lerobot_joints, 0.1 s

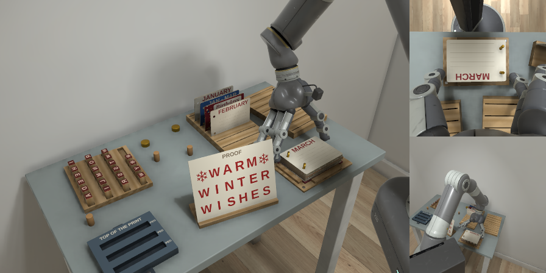R joints 59 35 -4 107 -21 75 -118, 242 -369 45, -23 36 -91, 83 56 1, 146, tips 0 -86 176, 30 122 160, 0 83 178, -30 124 157. Torso joints 699. Base. Camera 445 464 692, 5 -80 -60, -100 -4 -2
{"j1.pos": 58.7, "j2.pos": 34.9, "j3.pos": -4.4, "j4.pos": 106.8, "j5.pos": -20.9, "j6.pos": 74.8, "j7.pos": -117.8, "grip.pos": 96, "thumb_x.pos": 0.0, "thumb_y.pos": -85.9, "thumb_z.pos": 175.9, "index_x.pos": 30.3, "index_y.pos": 121.9, "index_z.pos": 159.6, "middle_x.pos": 0.0, "middle_y.pos": 83.2, "middle_z.pos": 177.9, "ring_x.pos": -30.3, "ring_y.pos": 123.9, "ring_z.pos": 157.4, "t1.pos": 698.5, "forward.pos": 0.0, "left.pos": 0.0, "turn_left.pos": 0.0}

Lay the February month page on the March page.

{"j1.pos": 59.1, "j2.pos": 33.5, "j3.pos": -4.2, "j4.pos": 107.9, "j5.pos": -20.2, "j6.pos": 73.6, "j7.pos": -118.0, "grip.pos": 95, "thumb_x.pos": 0.0, "thumb_y.pos": -85.4, "thumb_z.pos": 175.9, "index_x.pos": 30.3, "index_y.pos": 124.7, "index_z.pos": 156.7, "middle_x.pos": 0.0, "middle_y.pos": 83.1, "middle_z.pos": 178.0, "ring_x.pos": -30.3, "ring_y.pos": 124.5, "ring_z.pos": 157.6, "t1.pos": 698.7, "forward.pos": 0.0, "left.pos": 0.0, "turn_left.pos": 0.0}
